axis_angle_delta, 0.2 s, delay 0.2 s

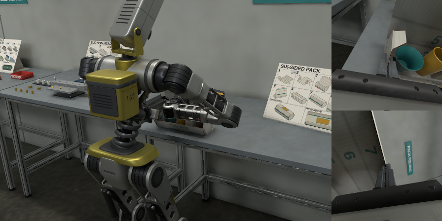R 442 -45 1017, 98 1 21, -21 0 98, 1. L 409 137 856, 88 1 -47, 1 -100 0, 1. Base. Camera -1103 -960 1545, 77 54 -33, 55 -83 -6

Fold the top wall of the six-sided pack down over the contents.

right position: 3.0 0.1 0.5; rotation: 0.46 0.72 -0.52 0.5; gripper: 4.6
left position: 0.0 0.0 -0.1; rotation: 0.60 0.79 -0.13 0.2; gripper: 0.0
base: 0.0 0.0 0.0
